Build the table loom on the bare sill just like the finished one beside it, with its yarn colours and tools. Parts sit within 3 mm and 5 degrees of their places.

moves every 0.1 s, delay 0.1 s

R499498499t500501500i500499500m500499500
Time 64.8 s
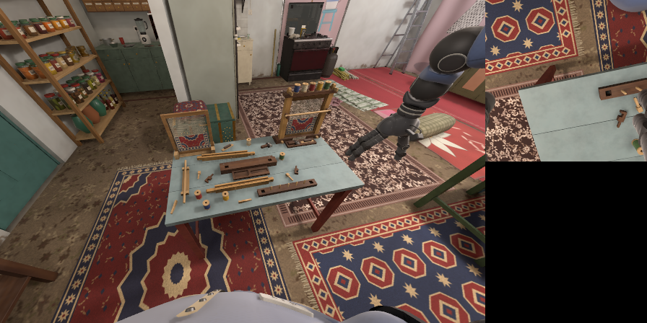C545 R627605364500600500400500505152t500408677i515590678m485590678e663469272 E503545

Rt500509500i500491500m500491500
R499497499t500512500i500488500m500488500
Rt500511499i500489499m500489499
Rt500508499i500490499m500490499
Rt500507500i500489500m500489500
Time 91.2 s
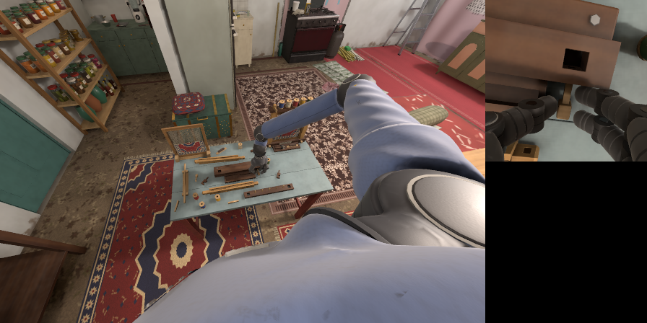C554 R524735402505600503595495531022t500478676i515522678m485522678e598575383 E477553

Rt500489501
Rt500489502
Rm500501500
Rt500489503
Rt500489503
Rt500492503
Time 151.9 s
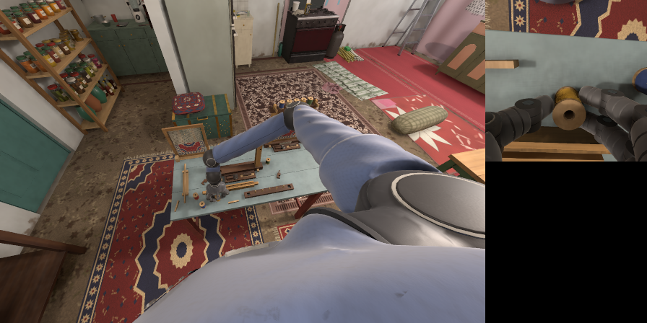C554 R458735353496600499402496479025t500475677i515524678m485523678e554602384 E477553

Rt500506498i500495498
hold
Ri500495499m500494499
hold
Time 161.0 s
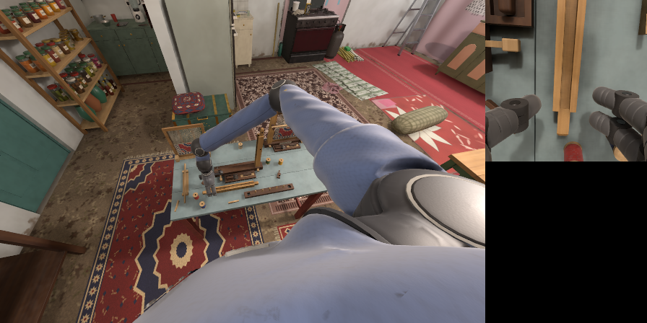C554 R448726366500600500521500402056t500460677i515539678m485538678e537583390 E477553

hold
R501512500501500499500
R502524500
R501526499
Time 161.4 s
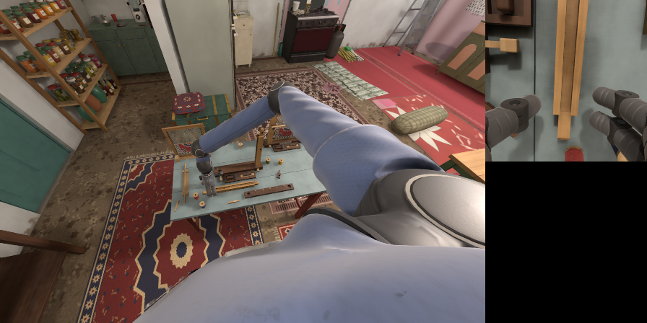C554 R449730366500600500521500402056t500460677i515539678m485538678e536585390 E477553

R501521499
R500511499
R500502499e499500500
hold
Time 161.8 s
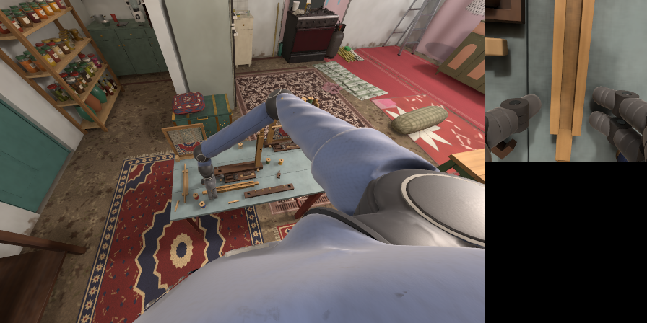C554 R449738366500600500521500402056t500460677i515539678m485538678e535591387 E477553

hold
hold
R499500499
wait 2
Rt500509500i500492500m500492500
Rt500512500i500488500m500488500
R500499499t500512500i500488500m500488500
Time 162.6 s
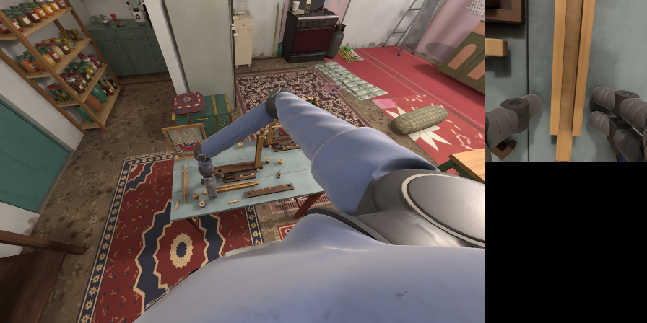C554 R449738366500600500521500402049t500464677i515536678m485535678e534590388 E477553

Ri500488500m500489500
Rt500504499i500498500m500498500
Rt500506498i500497499m500497499
Rt500507498
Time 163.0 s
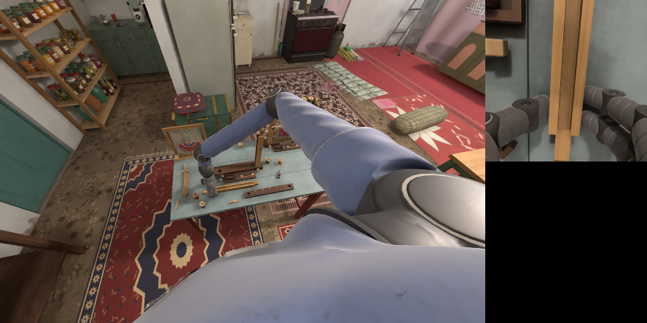C554 R449738366500600500521500402030t500472677i515525678m485525678e535590388 E477553

Rt500507498i500496499m500496499
hold
hold
hold
hold
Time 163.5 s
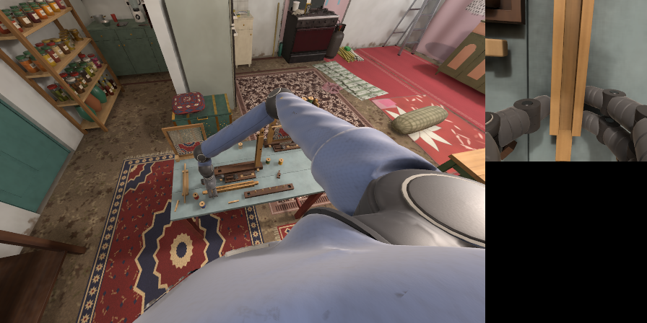C554 R449738366500600500521500402028t500474676i515525678m485525678e535590388 E477553

hold
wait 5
R501487499
R503473499
R506457501
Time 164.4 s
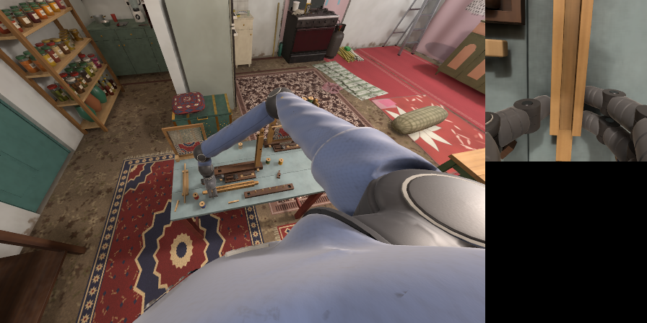C554 R450734366500600500521500402028t500474676i515525678m485525678e537587389 E477553

R511446502e518465511
R516440502e523460511
R521441503e529461509
R526444505e534462507
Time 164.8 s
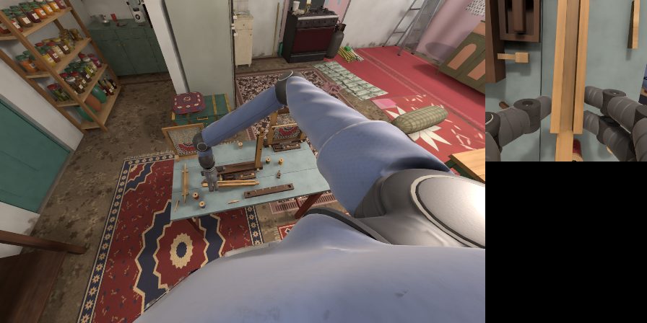C554 R454714367500600501521501402028t500474676i515525678m485525678e544575393 E477553

R531447506e537465504
R536450506e543465502
R540452507e548466499
R544457508e550471495
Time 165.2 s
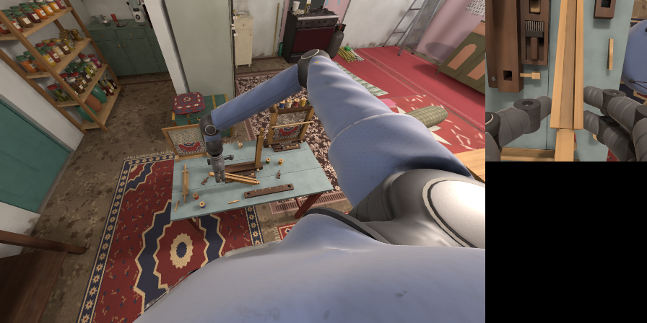C554 R467691370499600501521501402028t500474676i515526678m485525678e561558395 E477553

R547461509e553474491
R551466509e558475488
R553471510
R555476510
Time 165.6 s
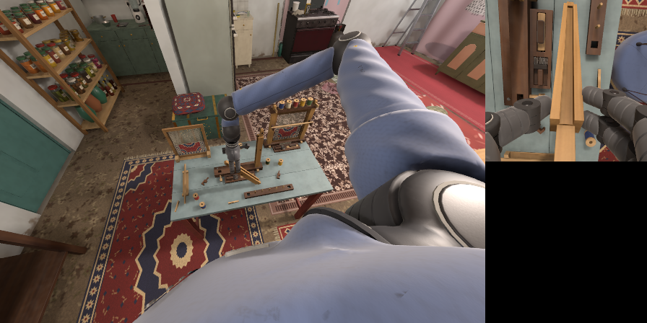C554 R491673375500600501521501402028t500474676i515526678m485525678e592544389 E477553

R555480510
R552487509e555493475
R546492508e545493477
R533495506
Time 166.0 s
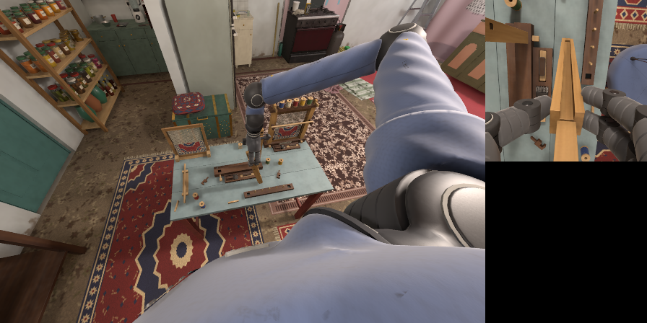C554 R512666379499600500521501402028t500475676i515526678m485525678e611540381 E477553

R520498503
R508500500
R501499499
hold
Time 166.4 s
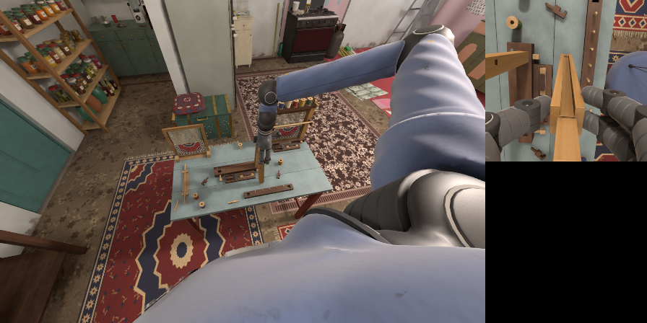C553 R522666382500600500521500402028t500475676i515525678m485525678e620540376 E477553

hold
R498487499t500506499i500494498m500494499
R494474500t500511497i500490497m500491497
R478472505500500501500t500513496i500489496m500489496
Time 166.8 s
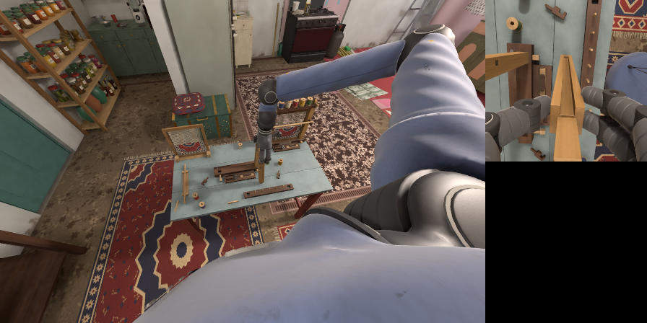C554 R521662382500600500521500402028t500474676i515525678m485525678e621538376 E477553

R460476510t500514495i500488496m500488496
R444483516500500501500e455490523
R435488519499500502500m500489497e448492524
R434491519499500503500e448496521
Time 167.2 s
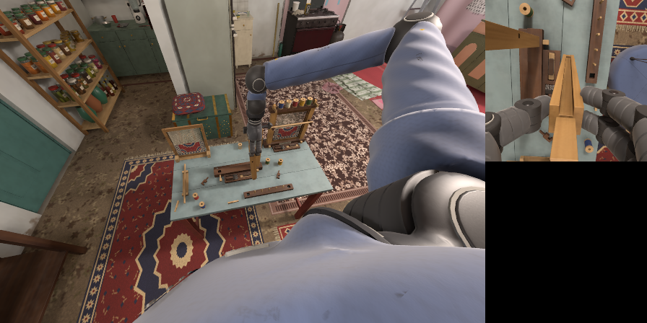C553 R506654387499600500521500402027t500475676i515524677m485524677e607534383 E477553

R436491518500500503500e450498518
R444492515501500503500e454501514
R450492513500500503500e461502511
R459493511e468501508
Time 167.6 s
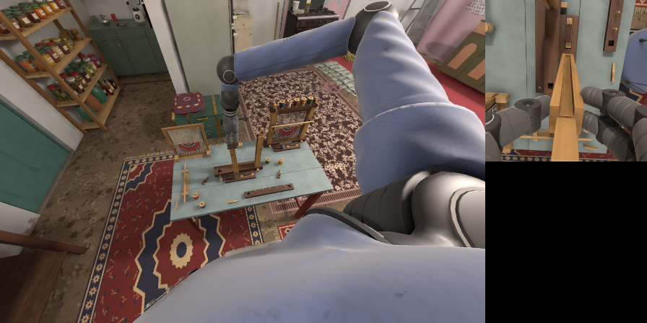C554 R479651394496600499521500402027t500475676i515524677m485524678e585532390 E477553

R466495509501500502500e474500505
R474495507501500502500
R479495505
R483497503
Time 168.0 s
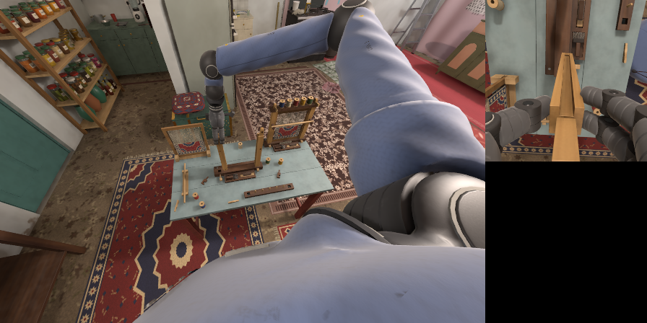C554 R463648400493600498521500402027t500475676i515524677m485524678e570530393 E477553

R486500502500500501500
R490501502
R493502501
R495503500
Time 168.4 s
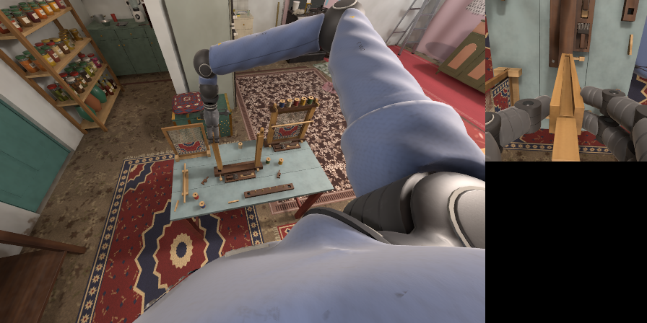C554 R458648401492600498521500402027t500475676i515524677m485524678e567531394 E477553

R496503499
R498503498
R499502498
hold
